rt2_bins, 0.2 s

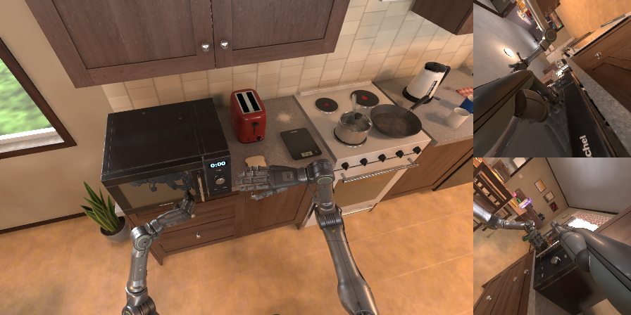R 617 -25 1101, 34 48 -81, 0 86 51, 33, tips 66 124 88, 32 171 115, 5 179 127, -21 173 115, -47 144 104. L 728 270 996, 89 -45 4, 45 89 -8, 0, tips 18 -72 136, 31 -55 147, 4 -58 147, -15 -61 145, -33 -64 130. Camera 118 207 1952, 62 -16 -77, -25 -97 0

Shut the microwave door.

0 129 128 128 128 128 128 181 128 128 128 128 128 128 128 128 128 128 128 128 128 128 128 129 128 128 128 128 128 255 128 128 128 128 128 128 128 128 128 128 128 128 128 128 128
